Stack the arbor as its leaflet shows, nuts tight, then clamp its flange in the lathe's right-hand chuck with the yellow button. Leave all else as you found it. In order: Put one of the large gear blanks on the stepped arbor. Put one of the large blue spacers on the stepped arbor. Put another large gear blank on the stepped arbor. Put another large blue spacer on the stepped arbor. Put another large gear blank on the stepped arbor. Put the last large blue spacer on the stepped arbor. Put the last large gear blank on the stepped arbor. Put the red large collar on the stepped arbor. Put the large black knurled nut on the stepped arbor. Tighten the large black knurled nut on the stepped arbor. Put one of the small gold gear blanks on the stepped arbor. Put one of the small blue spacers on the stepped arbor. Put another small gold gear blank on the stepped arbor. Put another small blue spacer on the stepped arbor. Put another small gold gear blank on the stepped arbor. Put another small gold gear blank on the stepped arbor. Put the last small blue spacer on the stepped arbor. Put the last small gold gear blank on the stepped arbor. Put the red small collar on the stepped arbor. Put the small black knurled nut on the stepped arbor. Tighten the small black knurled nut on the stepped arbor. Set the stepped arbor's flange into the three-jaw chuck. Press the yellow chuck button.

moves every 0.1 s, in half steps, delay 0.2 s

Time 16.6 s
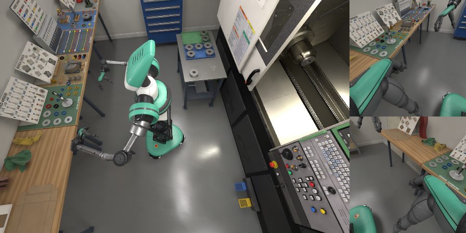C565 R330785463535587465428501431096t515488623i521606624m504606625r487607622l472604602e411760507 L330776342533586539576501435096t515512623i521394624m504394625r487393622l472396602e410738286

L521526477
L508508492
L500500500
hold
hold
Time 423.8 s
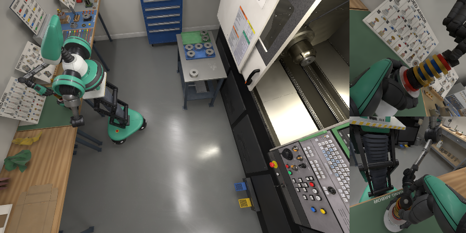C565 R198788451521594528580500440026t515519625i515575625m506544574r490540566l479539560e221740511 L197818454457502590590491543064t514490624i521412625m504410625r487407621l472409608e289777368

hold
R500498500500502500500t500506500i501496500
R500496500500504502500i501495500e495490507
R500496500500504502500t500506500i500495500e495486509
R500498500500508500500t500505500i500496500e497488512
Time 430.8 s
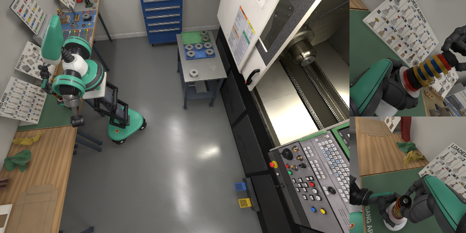C565 R198788452526594479434501425016t515526624i516569625m506544568r490540560l479540554e237743555 L197818454457502590590491543064t514490624i521412625m504410625r487408621l472409608e289777368

R506500501500606500500i502483496m500500497l500501498
R504500499500606500500
R504502497500604500500m500501498r499501499
R504502497502588500500e491550410
R504502497502566498500t503516496m500501499l500501499
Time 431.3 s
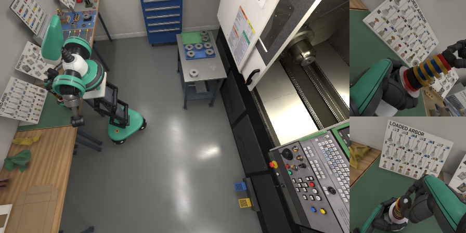C565 R198788452500594465400500499016t515525624i516569625m506544564r490541557l478541552e246760550 L197818454457502590590491543064t514490624i521412625m504410625r487408621l472409608e289777368

R502502496502538498500r500501499
R500502498
hold
hold
R498502498502498498500t503513498i501487497r500501500
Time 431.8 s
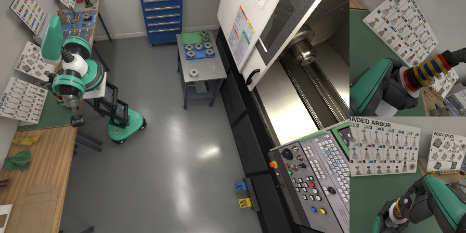C565 R198788452483594469411500546017t514525624i516568625m506545563r490542556l478542551e245768535 L197818454457502590590491543064t514490624i521412625m504410625r487408621l472409608e289777368

R498504498504496499500t501505499i500495499
Rt500499500i500501500r500499500
R500504498502494498500r500499500
R498504500500476500500t500498500i501502500
R496500501500456500500t500498500i500502500
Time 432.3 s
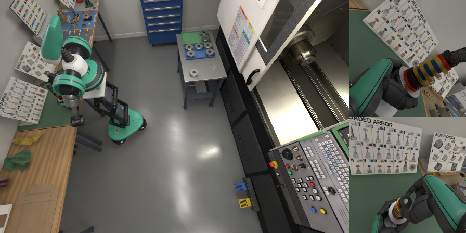C565 R198789452485594470410500544019t514524624i515570625m506545563r490542556l478542551e244767535 L197818454457502590590491543064t514490624i521412625m504410625r487408621l472409608e289777368

R496498501500428500500t500497500i500503500
R496498501500408500500i500502500e503442589
R496498501498396500500i500502500m500499504r500499502l500499501
R494498501498394498500m500498507r500499506l501498505
R492494499498396500500t501499500m500498508r500499506l500499504
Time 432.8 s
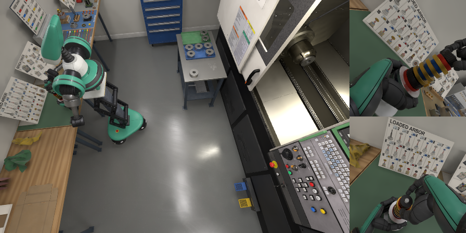C565 R198789451501595468400500499023t514521624i515573625m506545563r490542556l478542551e245760548 L197818454457502590590491543064t514490624i521412625m504410625r487408621l472409608e289777368

R490494497496400500500m500500506l500499503
R490496497496402500500m500501505r500500502l500500502
R493496495498400500500r500500502
R495496493498398500500r500500502
R497498492498396498500r500500502l500500502
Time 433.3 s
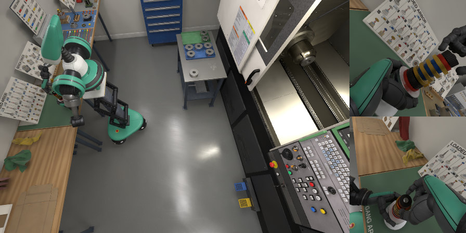C565 R198789452529594484446502416024t515520624i515574625m506544573r490541563l478540556e240748554 L197818454457502590590491543064t514490624i521412625m504410625r487408621l472409608e289777368

R499498492498394498500r500500502
R501498490500394500500
R503498492500394500500l501500501
R503498492500396500500
R503498494502412500500e472460400
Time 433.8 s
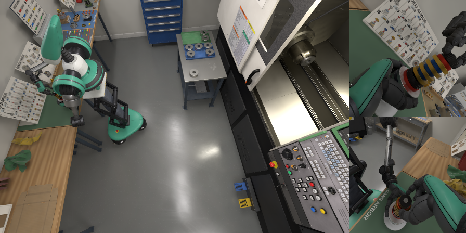C565 R197788451532594513536501407024t515520624i515574625m506544574r490540565l478540558e226747531 L197818454457502590590491543064t514490624i521412625m504410625r487408621l472409608e289777368

R502498496502432500500l500499501e479454427
R502498500502460500500
hold
hold
hold
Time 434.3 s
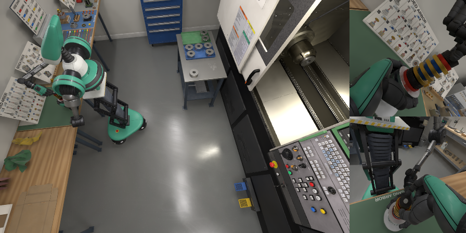C565 R197788451520594529582500443024t515520624i515574625m506544574r490540566l479539559e220738509 L197818454457502590590491543064t514490624i521412625m504410625r487408621l472409608e289777368

Rt500501501i500499500
R498498500498502502500t500504501i500495500
R498498502498504502500
R500500502500508502500t500505500i500495500
R500500502500524500500t500506500i499500500
R498500502500544500500t500504499i500496499
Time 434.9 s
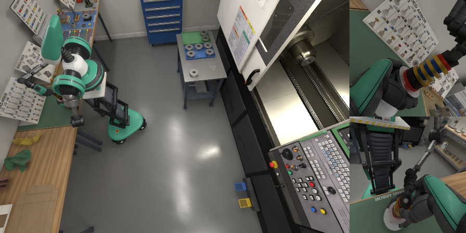C565 R197787451520594528581500442020t515522625i515572626m506544574r490540566l478539559e220738510 L197818454457502590590491543064t514490624i521412625m504410625r487408621l472409608e289777368

R496502503500572500500t501509498i501490498m500500498r500500498l501501498e514516584
R495502505498592500500t501514496i502483496m500500497r500500497
R497500508498604498500t502516495i502483495m500500497l501501497
R499500508498606500500t502517495i502482495m500500497r500500497e547514621
R499500508498606500500m500500497r500500497l500500498e552502615
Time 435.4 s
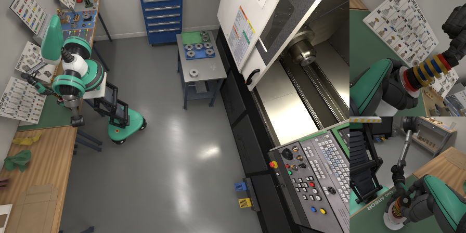C565 R197788451529594516546501411016t515526624i515570625m507544572r490541564l479540558e222742526 L197818454457502590590491543064t514490624i521412625m504410625r487408621l472409608e289777368

R501500508498604500500m500500497l500500498e553492603
R503500506498602500500t502516496m500500497r500500497l500500498
R505500505498598500500e549504561
R506502503498596500500m500500497r500501497l500501498e554542533
R506502503498598500500e555568509
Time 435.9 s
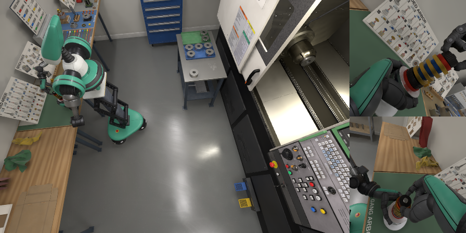C565 R197788452530594486456501410016t515526624i515569625m507544568r490540560l479540555e235742553 L197818454457502590590491543064t514490624i521412625m504410625r487408621l472409608e289777368

R506502501500602500500m500500497r500501498l500501498 Lt504483499m501503500r499503500l501498499
R506502501500604500500
R504502499500606500500m500501498r499501498l500501498
R504504497500606500500
R504502497500592500500
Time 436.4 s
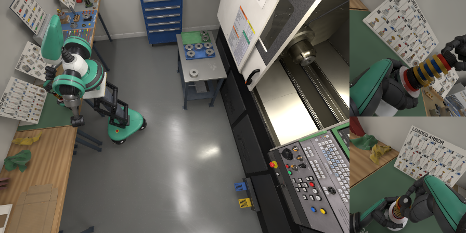C565 R198789452511594468405500468016t514526624i515569625m507544564r490541557l478541552e245755554 L197818454457502590590491543064t514490624i521412625m504410625r487408621l472409608e289777368

R502502496502570498500
R500504498502542498500e491520446
R500502498502520500500t504518496i502484496r500501500
hold
hold
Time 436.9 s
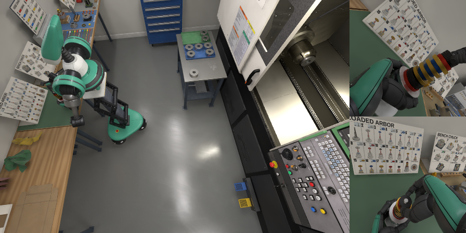C565 R198789452485594468409500542016t514525624i515569625m507545563r490542556l478542551e245768536 L197818454457502590590491543064t514490624i521412625m505411625r487408621l472409609e289777368

R498506498504498499500t503516496i502485496
R496508498504496497500t501507499i501493499
R496506498504494497500t499500500i500501500
R496506498502492498500t500499500
R496506498502476500500t500499500i500502500
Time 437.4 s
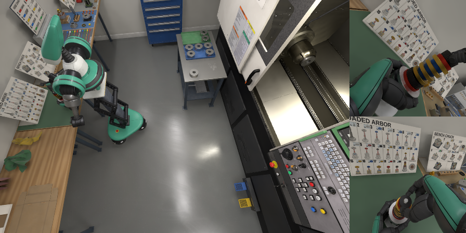C565 R198789452484594470411500546017t515525624i515569625m507545563r490543556l478542551e245768535 L197818454457502590590491543064t515490624i521412625m505411625r487407621l472409609e289777368

R498502500502456500500t500499500i500502500
R496498503500428500500t500497500i500504500
R494498503500406498500t500496499i500503500e505440589
R494498501498396498500m500500501r500499501l500500501
R494496499498394500500t500498500m500499504r500498503l500499503
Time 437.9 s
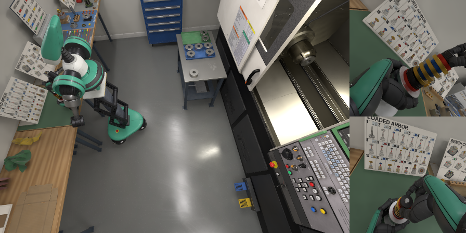C565 R198790451495595468401500517021t514522625i515572625m507545563r490543556l478542551e245764544 L197818454457502590590491543064t514490624i521412625m505411625r487407621l472409609e289777368

R494496499498396500500m500500506r500498506
R492494499498400500500m500500506r500500505l501498505
R490494497496400500500t501501500m500500506r500500503l500499503
R493496493496400500500m500499505r500500502l500500503
R495498491498398500500m500499504r500500502l500500502
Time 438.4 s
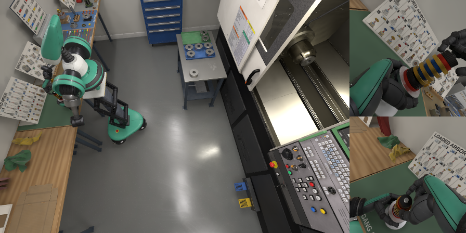C565 R198789452524595478426503432026t514519625i515574625m507545568r490541561l478541554e241749555 L197818454457502590590491543064t514490624i521412625m505411625r487407621l472409609e289777368

R499498492498394498500r500500502 Lt503483499m499502500r500504500l502498499
R501496492498394498500r500500502l501500502
R501496492498394498500r500500502
R503498492500394500500
R505498493500396500500r500499501l500499501
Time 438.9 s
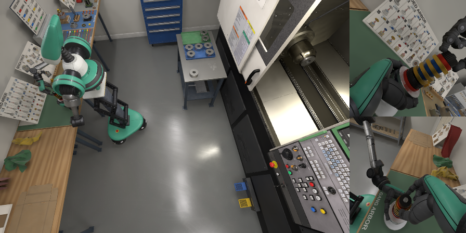C565 R197789452535594504509501400024t515519624i515574625m507543574r490541564l478540558e229748537 L197818454457502590590491543064t514490624i521412625m504411625r487408621l472409609e289777368

R505498495502410500500r500499501e470458400
R502498496502432500500e477454425
R500498498502460500500
hold
hold
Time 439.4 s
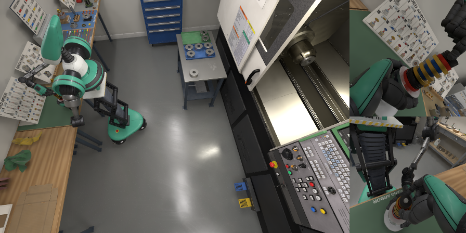C565 R197788451522594528578500438024t515519624i515574625m507543574r490540566l478539559e220739511 L197818454457502590590491543064t514490624i521412625m504411625r487408621l472409609e289777368

R500500502
hold
Rt500504500i500496500
R502498500498502502500t500505500i500495500
R502498500498504502500
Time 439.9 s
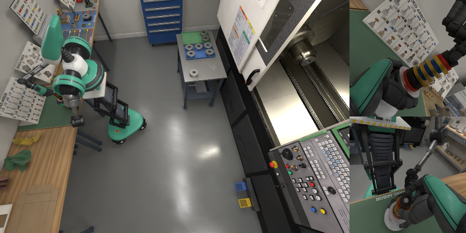C565 R197788451520593529582500443024t515519624i515574625m507543574r490540566l478539559e220738508 L197818454457502590590491543064t514490624i521412625m504411625r487408621l472409609e289777368

R502498502t500504500i500495500
R500498502500510500500t500504500i501500500
R498500502500530500500t500502499i500497499
R498500502500554500500t501508498i501490498m500500498r500501498l501500499e506512561
R498502504498578500500t502514496i502483496m500500497r500500497l501500497
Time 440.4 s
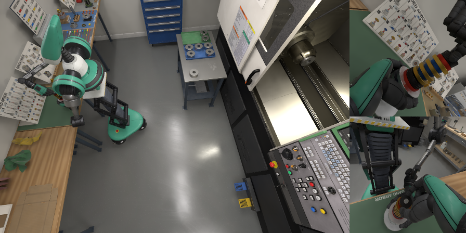C565 R197788451520594528580500440018t515524625i515571626m507543574r490540566l478539559e220739511 L197818454457502590590491543064t514490624i521412625m504411625r487408621l472409609e289777368

R497500508498596500500t502516496i502483496m500500497
R497500508498606500500t502517496i502483496m500500497r500500497e541518624
R497500508498606500500t503516496i502483495m500500497r500500497l501501498e547506621
R499500508498606500500m500500497l501501498
R501502508498604498500m500500497r500500497l500501498
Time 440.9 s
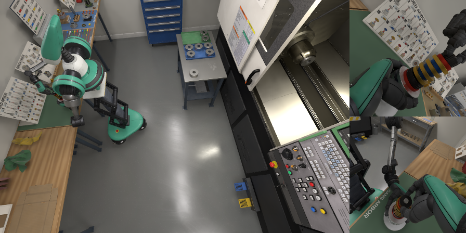C565 R197788451533594509523501403016t514526624i515569625m507544571r490540563l479539557e225743534 L197818454457502590590491543064t514490624i521412625m504410625r487408621l472409609e289777368

R503502506498600498500
R505502505500598500500m500500497r500501497l500500498e550512555
R507502505500598500500e557552527
R508502503500600500500m500500497r500501498l500501498e552570503
R506502503500602500500e537568480
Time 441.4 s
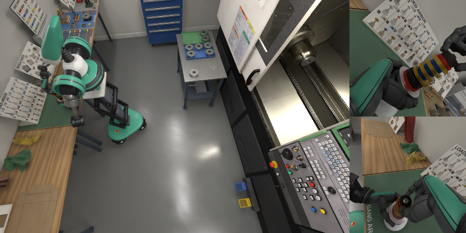C565 R198789452527594480438501421016t515526624i515569625m507544566r490540559l479540554e238743556 L197818454457502590590491543064t514490624i521412625m504410625r487408621l472409609e289777368

R506502501500604500500
R504502499500606500500m500501499r499501499l500501499
R504504499500604500500e495564411
R504504499500588500500
R502502498502564500500r500501499
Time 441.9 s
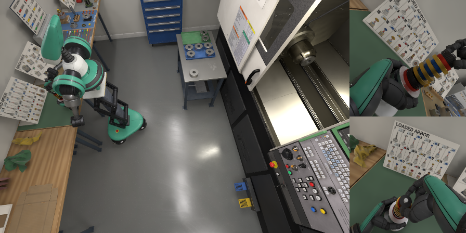C565 R198789452503594466400500490015t516526624i515569625m507544563r490541557l478541552e246760550 L197818454457502590590491543064t514490624i521412625m504410625r487408621l472409608e289777368

R500502498502536498500
hold
R500502500
hold
Rt502512497i501488497
